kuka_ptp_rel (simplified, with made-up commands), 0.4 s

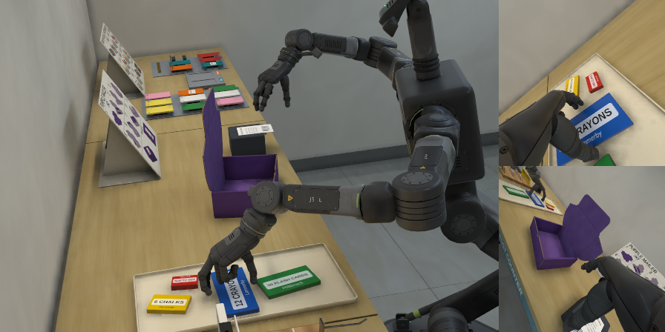R joints 107 78 -79 109 110 -61 -17, 482 -291 983, 12 13 -98, 66 73 17, 96, tips 15 -12 123, 23 104 125, 6 106 125, -10 40 66, -22 39 60. L joints 101 81 -97 102 62 -58 49, 520 476 828, 0 0 -100, -94 -33 0, 87, tips 15 4 124, 24 -97 125, 6 -98 125, -10 -40 66, -21 -39 60. Torso joints 183. Base. Camera 258 1755 1643, 14 -91 -38, -99 -12 -8

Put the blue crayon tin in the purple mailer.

L: PTP_REL {A1 -0.97, A2 -0.99, A3 -0.10, A4 -1.64, A5 -0.19, A6 1.20, A7 -0.08}
